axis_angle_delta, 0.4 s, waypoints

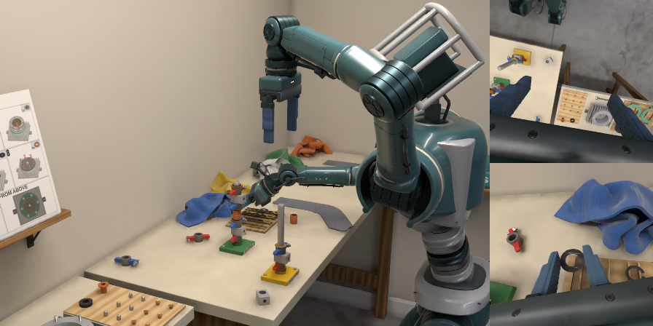R 678 -221 890, 77 29 -57, 34 -94 -1, 33. L 287 303 1308, 0 0 -100, 0 100 0, 110. Base. Camera -212 1429 1605, 44 -85 -29, -89 -46 0

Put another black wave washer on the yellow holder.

right position: -4.3 3.5 14.0; rotation: -0.01 0.00 1.00 20.7; gripper: 3.0
left position: 0.0 0.0 0.0
base: 0.0 0.0 0.0
